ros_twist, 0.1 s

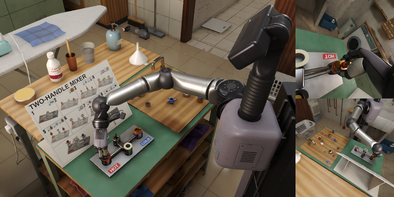R 542 -52 76, 0 0 -100, -4 100 0, 23, tips 12 21 104, 20 57 105, 5 57 105, -8 36 47. Base. Camera 302 625 1000, 7 -74 -67, -100 -9 -1

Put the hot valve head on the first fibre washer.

twist: {linear: {x: -0.001, y: 0.004, z: -0.001}, angular: {x: 0.01, y: 0.00, z: -0.92}}
gripper: {position: 0.008}
thumb: {thumb_x: 0.008, thumb_y: 0.022, thumb_z: -0.006}
index: {index_x: -0.003, index_y: -0.014, index_z: -0.004}
middle: {middle_x: 0.000, middle_y: -0.014, middle_z: -0.010}
ring: {ring_x: 0.000, ring_y: 0.000, ring_z: 0.000}
cmd_vel: {linear: {x: 0.000, y: 0.000}, angular: {z: 0.00}}
